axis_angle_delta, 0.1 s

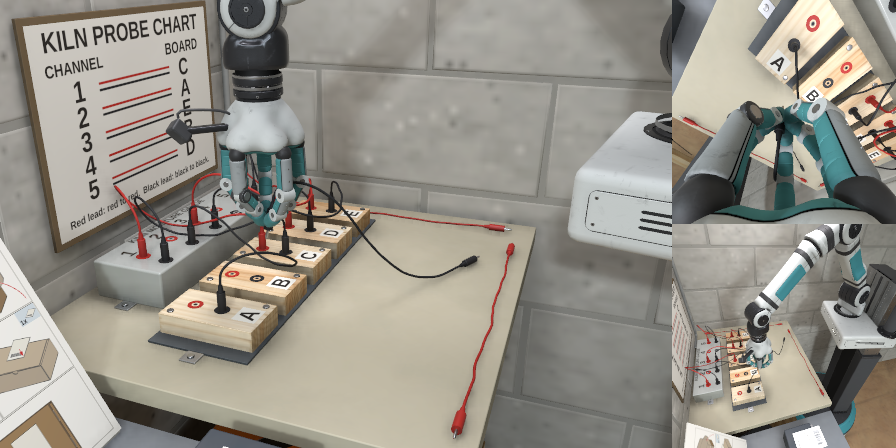R 525 260 170, -1 0 -100, 1 -100 0, 5, tips 0 -8 145, 10 -3 142, 4 7 145, -7 13 145, -13 -7 144. Base. Camera 34 858 468, 50 -78 -38, -84 -54 0

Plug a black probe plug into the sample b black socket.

position: 1.9 -1.6 1.8; rotation: -0.09 0.13 0.99 12.8; gripper: 0.0; thumb: 0.0 1.3 -0.8; index: -1.2 0.4 -0.8; middle: -1.1 -1.6 -1.4; ring: 0.9 -1.7 -1.2; little: 1.5 0.9 -1.1
base: 0.0 0.0 0.0
